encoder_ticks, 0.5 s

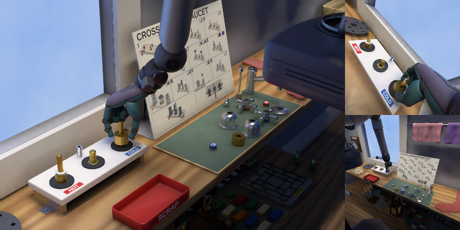R joints -17 74 -4 95 -38 -31 24, 529 184 88, -4 8 -100, 83 56 1, 24, tips 15 21 125, 16 74 126, 6 45 69, -10 41 62, -22 41 56. Torso joints 869. Base. Camera -370 872 734, 64 -61 -47, -69 -73 1
1856,2895,1999,3130,1617,1694,2322,24,15,21,125,16,74,126,6,45,69,-10,41,62,-22,41,56,869,0,0,2048

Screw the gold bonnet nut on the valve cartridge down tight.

1856,2895,1999,3130,1617,1694,2322,1,0,37,124,30,57,124,6,45,68,-10,41,62,-21,41,56,869,0,0,2048
